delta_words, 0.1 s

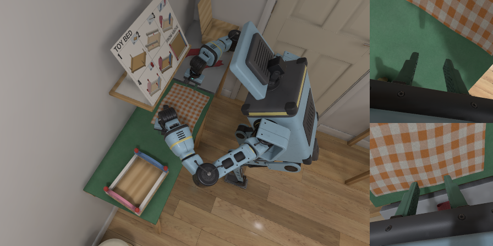R 108 1127 919, -10 99 5, -91 -11 40, 44. L -39 1100 574, -8 99 11, 98 10 -14, 44. Base. Camera 1965, 5 86 50, 100 -6 0

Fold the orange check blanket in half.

R right 0 tipaway 0 L right 12 down 17 away 49 tipnear 3 cw 9 tipleft 2 B500500500
